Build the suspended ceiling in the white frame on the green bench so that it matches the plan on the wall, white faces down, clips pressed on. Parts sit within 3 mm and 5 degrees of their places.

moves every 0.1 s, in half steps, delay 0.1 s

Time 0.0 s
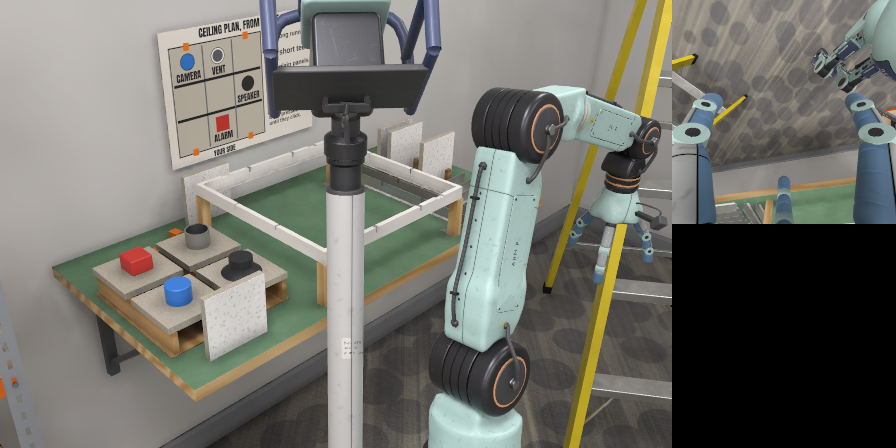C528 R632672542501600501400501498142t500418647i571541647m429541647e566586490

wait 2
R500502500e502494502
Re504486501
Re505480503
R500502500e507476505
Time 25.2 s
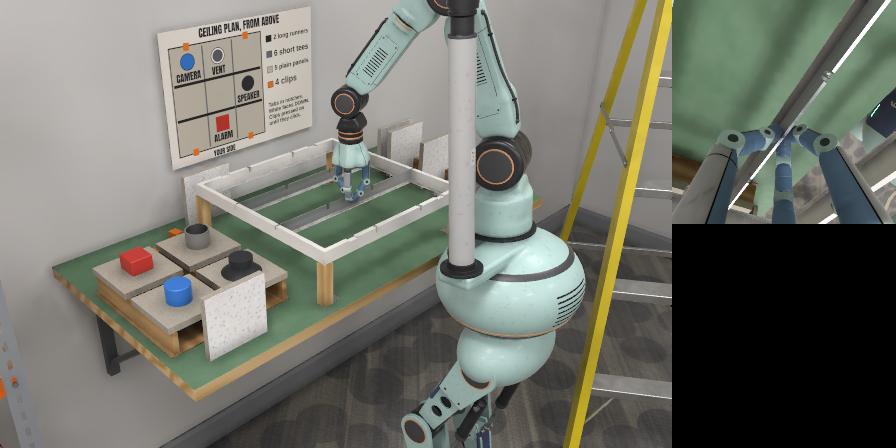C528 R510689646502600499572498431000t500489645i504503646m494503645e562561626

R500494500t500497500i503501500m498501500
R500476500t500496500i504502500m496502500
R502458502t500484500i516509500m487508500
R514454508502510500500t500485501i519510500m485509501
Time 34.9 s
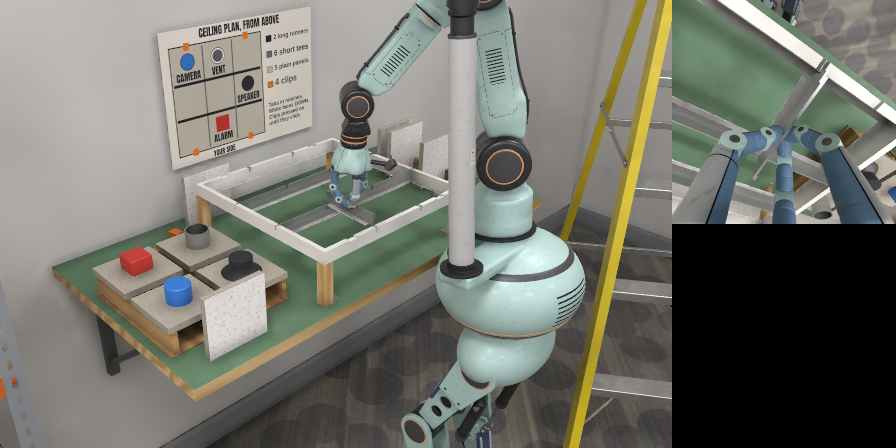C528 R508681619493600504429498430000t500491645i505504645m495503645e573557617

R505504493
R502506498495500495500
R498512500490500490500
R498520502490500492500
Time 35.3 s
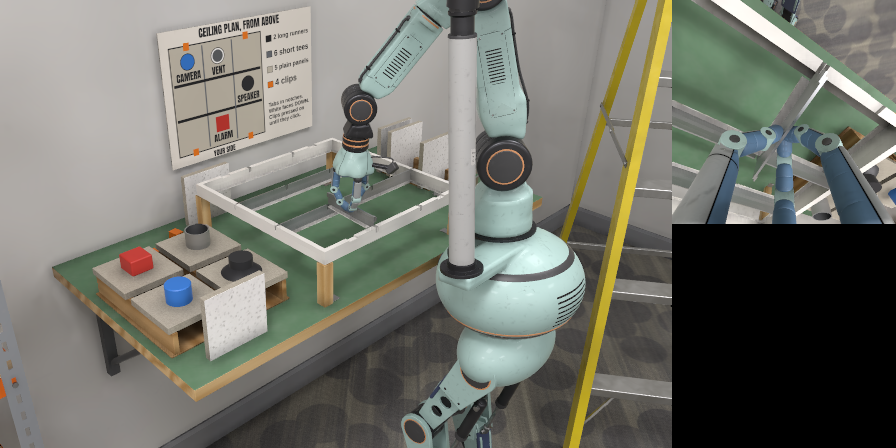C528 R509683618495600502429498430000t500491645i504504645m495504645e571557617

R498522502493502495500
R500522500
R500520500500500498500
R500518500
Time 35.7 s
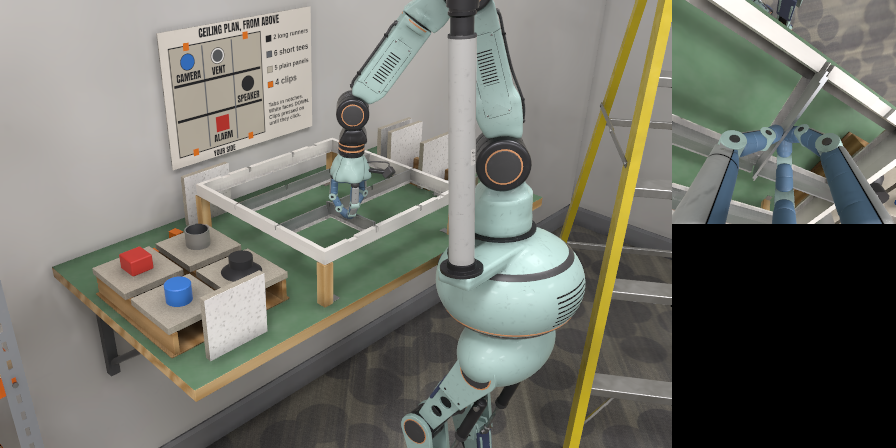C528 R508688619498600499428498430000t500491645i504504645m495503645e566559618

R500514500
R500508500
hold
Rt500527481
hold
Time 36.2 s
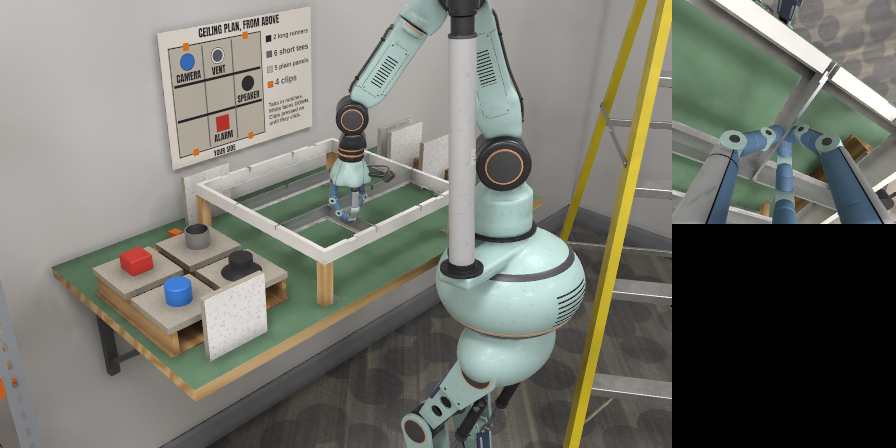C528 R508689619498600499428498430000t500491645i505504645m495504645e564559618

hold
R500502500t500515492i481489486m519488486
R500500500t500500499i499500500m501500500
R500498500t500498500i502501500m498501500
R500494500t500497500i503502500m497502500
R500476500t500490500i510505500m490505500
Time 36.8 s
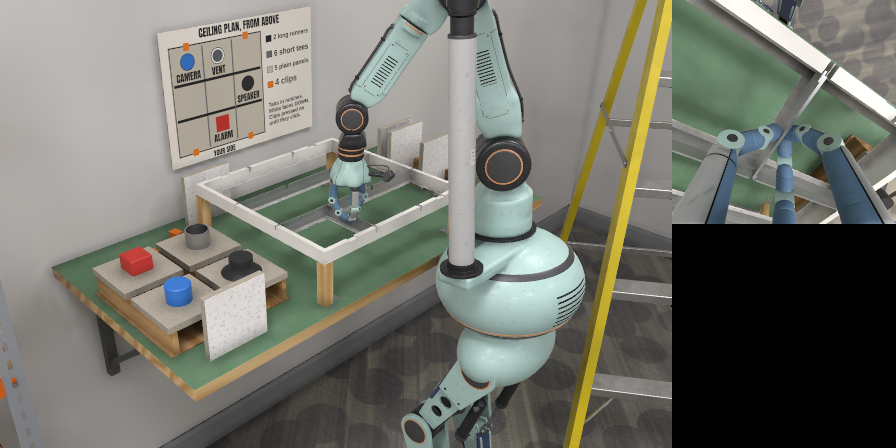C528 R508689619498600499428498430004t500488646i507505646m492505646e565559618

R502458502t500483500i514507500m486507500
R512456510500504500500t500488501i513506501
R523464524498510500500t500495501m492504501
R538474544496518499500
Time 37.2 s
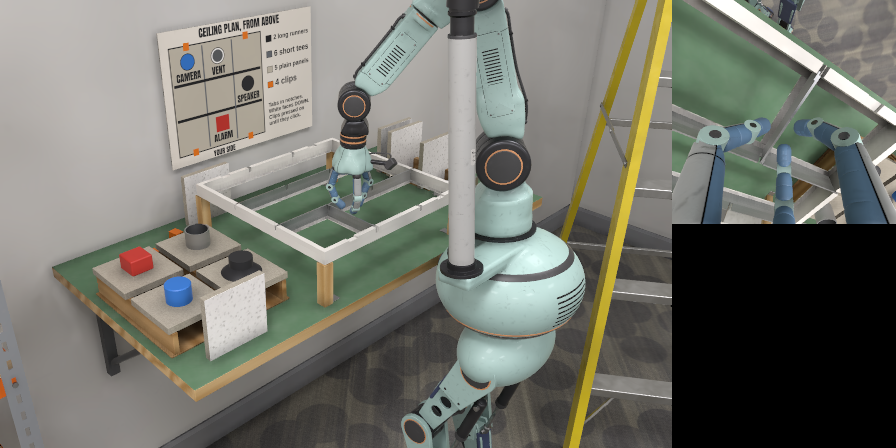C528 R511680621497600499426497433033t500473646i521512646m479512646e574556617

R555482561496526499500i502501500
R570490573496530499500
R577496580497534496500
R579498580497536494500
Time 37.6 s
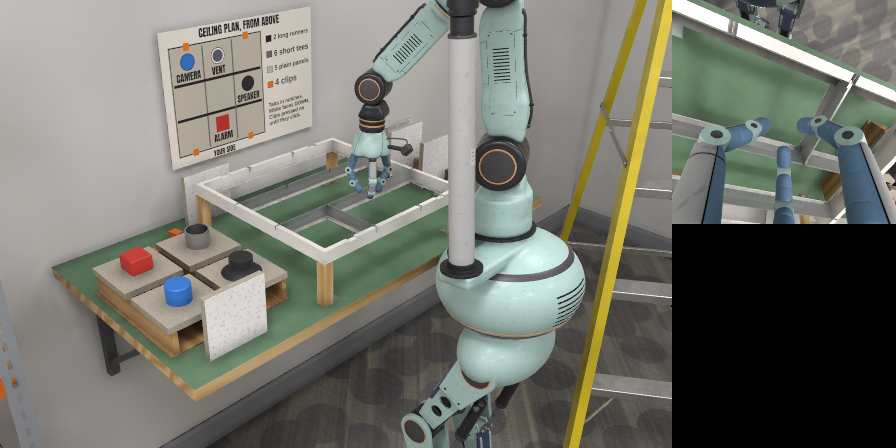C528 R523677634497600495415495448035t500474647i522513646m478513647e583555617

R579500582497536494500
R581500579497536494500
R584502577497536494500
R586504572499536496500
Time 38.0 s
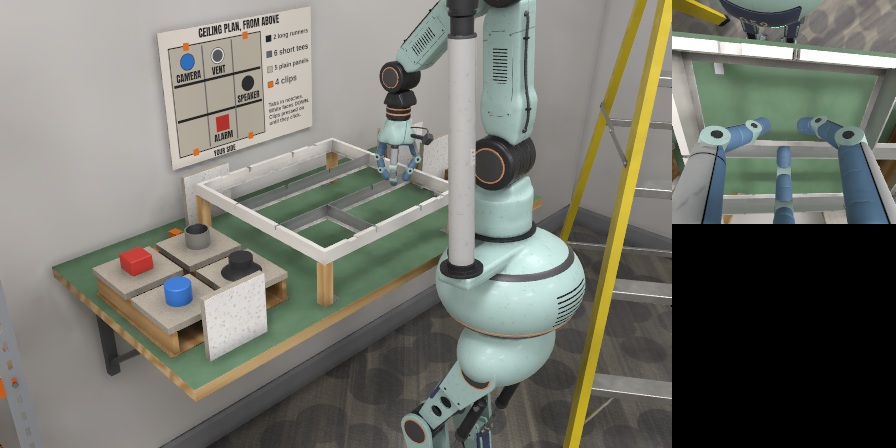C528 R542677654498600492403496476035t500474647i522513646m478513647e587555614

R589506570499538496500
R593506565499536496500
R596508562501538496500
R598512560501538496500
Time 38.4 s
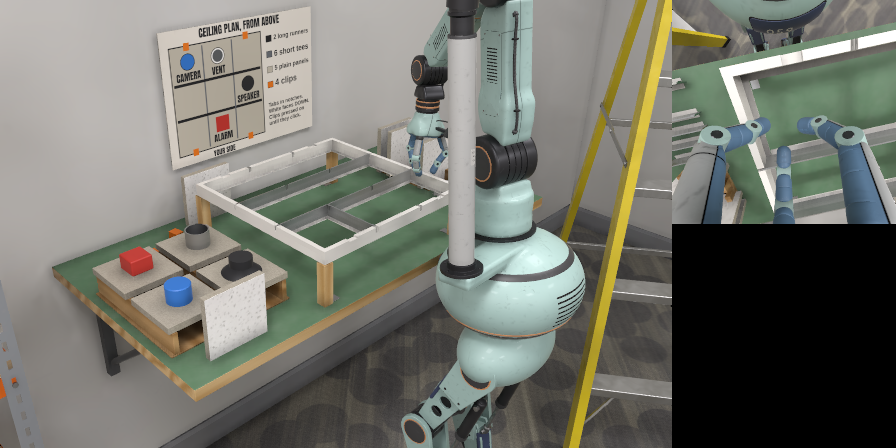C528 R559678667497600491400497500035t500474647i522513646m478513647e586555615

R599516556500538498500
R601524553500538498500
R598532550499536496500
R598538548499536496500
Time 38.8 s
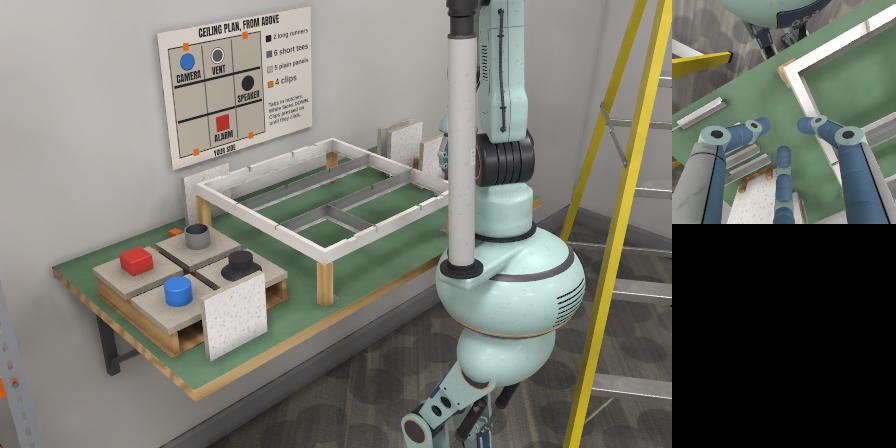C528 R583683680494599491405497531035t500474647i522513646m478513647e585557628

R597542546498536498500
R597542544498534498500
R599546544498534498500
R592548541498534498500
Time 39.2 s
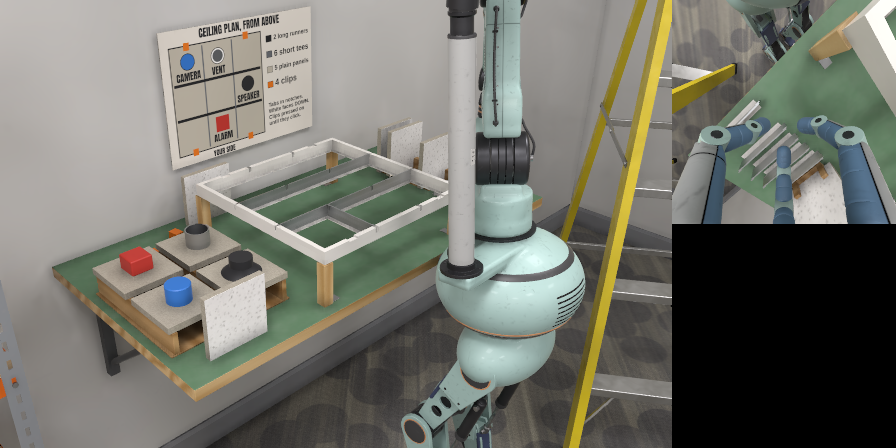C528 R604692690491599490417498555035t500474647i522513646m478513647e593562645

R586548538498532498500
R573548532498526498500
R557548523498520498500
R533542513500512498500
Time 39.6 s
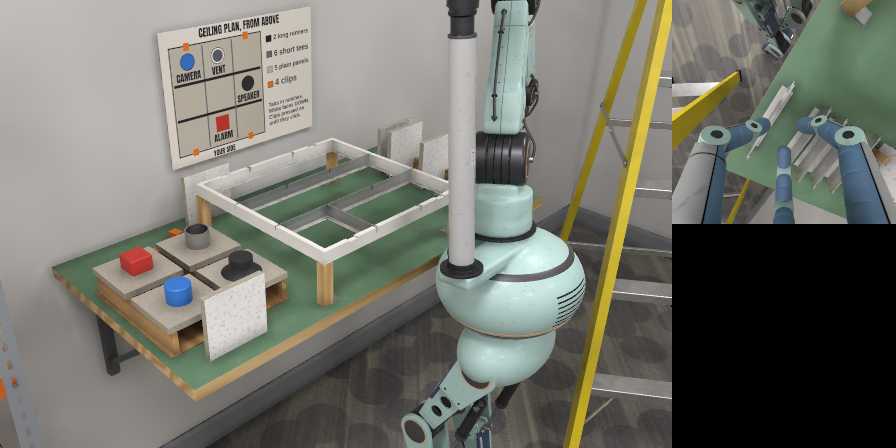C528 R620703697489599490429499571035t500474647i522513646m478513647e603570659

R513534504
R502520500
hold
hold
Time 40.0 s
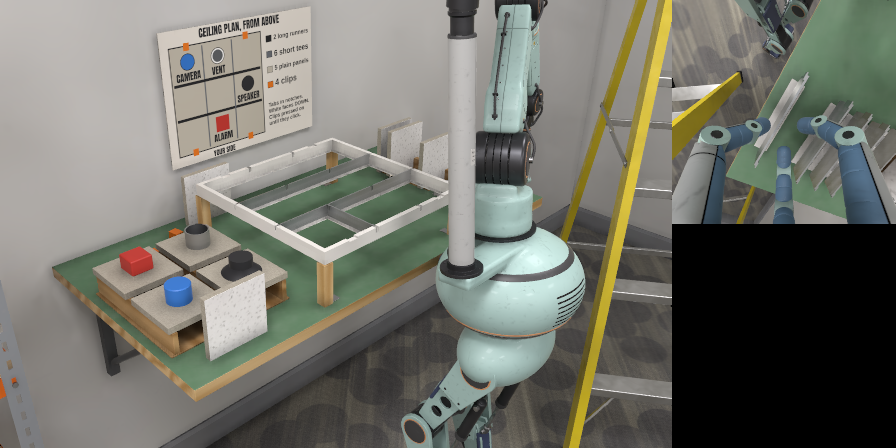C528 R622707697489599490431499572035t500474647i522513646m478513647e605572662

R500500500500502500500
hold
hold
R503496506t500505500i496498500m505497500
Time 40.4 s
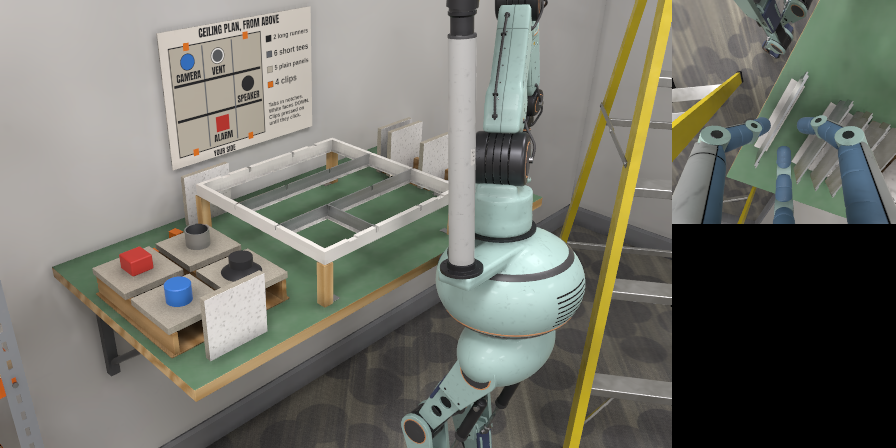C528 R622707697489599490431499573035t500474647i522513646m478513647e605572662

R508496509
R505504507t500505500i496498500m505497500
R502514502t500505500i496498500m505497500
R497524496t500505500i496498500m505497500
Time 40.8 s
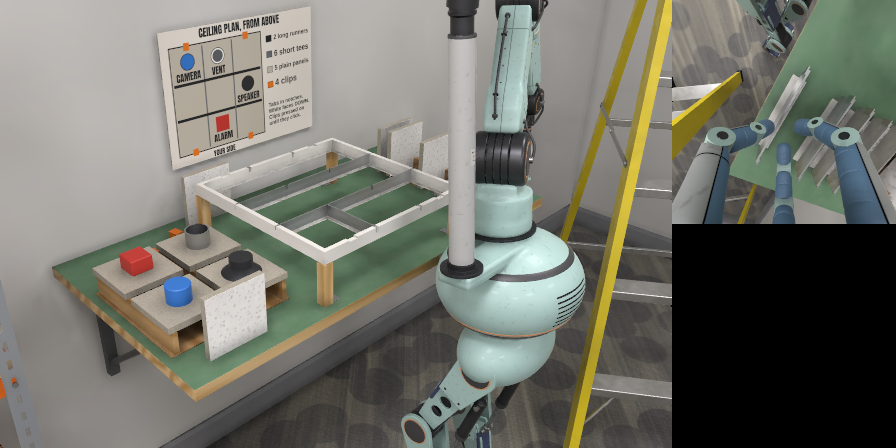C528 R623708699489599490431499573024t500480647i518511646m483509647e606573664

R497532494t500505500i496498500m505497500
R497532496t500505500i496498500m505497499
R497526496t500505500i496497500m505497499
R500516498502500500500t500505500i496497500m505497500
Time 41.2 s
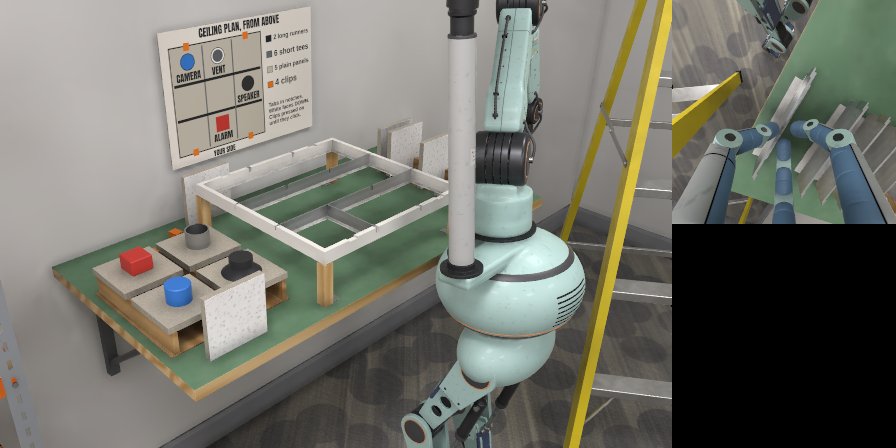C528 R622715698489599490431499573011t500487647i513508647m489506646e608577668

R500510498t500505500i496497500m504498500
Rt500500499i496498500m504498500
R502502498t500499500i496498500m500500499
Ri495497500
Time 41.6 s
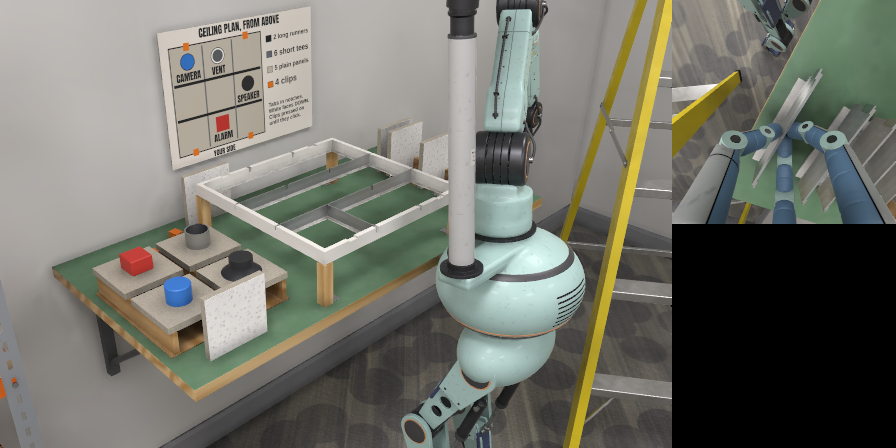C528 R622716697489599491431499573005t500488647i509506647m493505647e608577668

Ri495497500
Rt500502499i498499499m500499500
Rt500514493i485491489m515491491
Rt500525484i473484475m528483477
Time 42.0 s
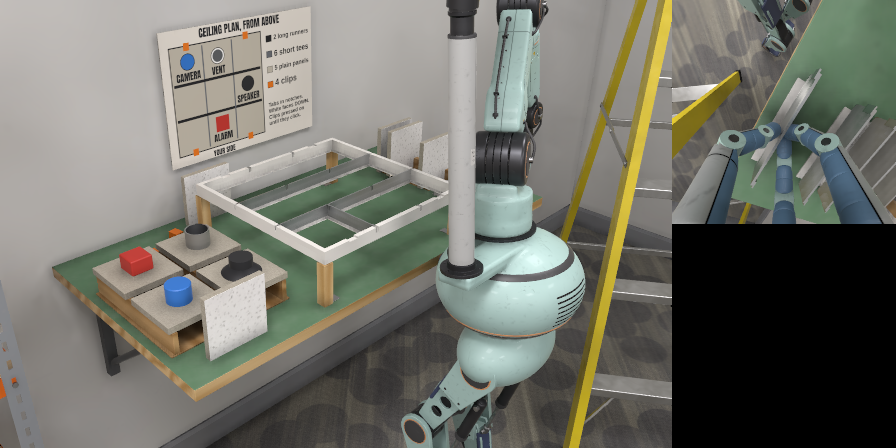C528 R623716697489599491431499573001t500489646i506504646m493504646e608577668

Rt500530478i466480464m535480465
R500496500i467480465
R500476502i467480466m533481467
R500454500500498500500t500528480
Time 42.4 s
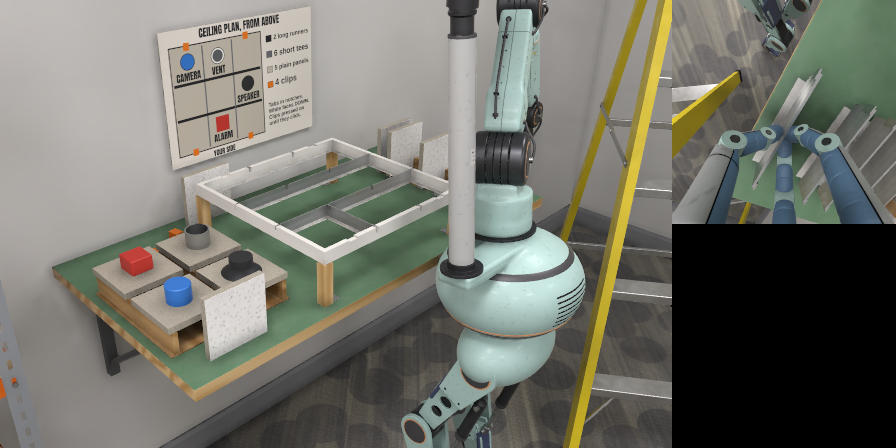C528 R623714698489599491431499573000t500491645i505503645m495504645e608576667

R486440492500488498500
R468434479500478498500
R447428467500466500500
R434428457500456500500
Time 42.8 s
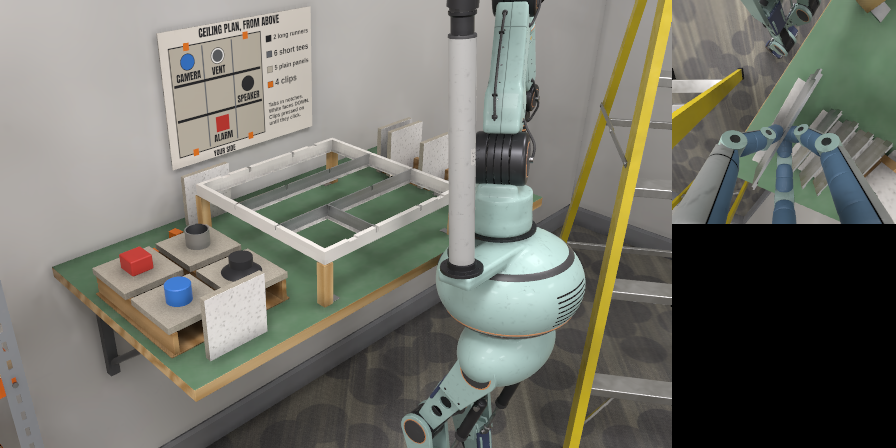C528 R616700693491599490421499561000t500491645i505503645m495504645e600567654

R424430450500452498500
R420432447498450498500
R420436447496450501500
R424444450496452501500
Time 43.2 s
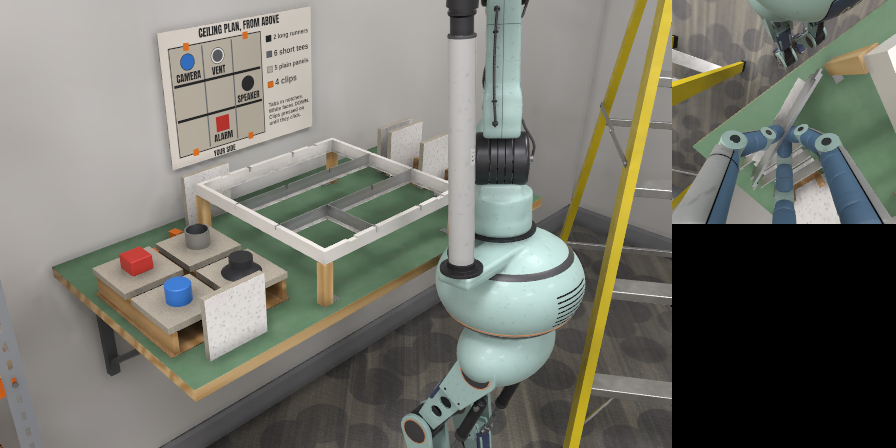C528 R599685682497599488404501528000t500491645i505503645m495504645e588558633

R452466468498470500500
hold
hold
R501500504498500502500
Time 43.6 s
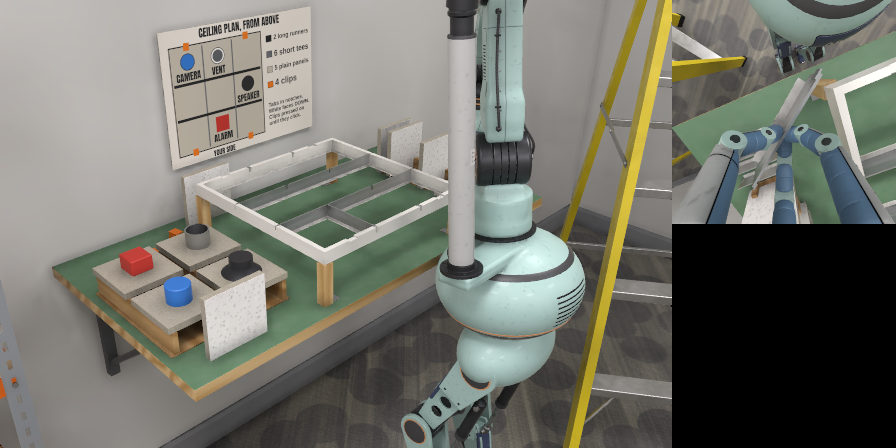C528 R594680678499599487401501515000t500491645i505503645m495504645e586556626

hold
hold
R459484477500480500500
R421468455500460500500
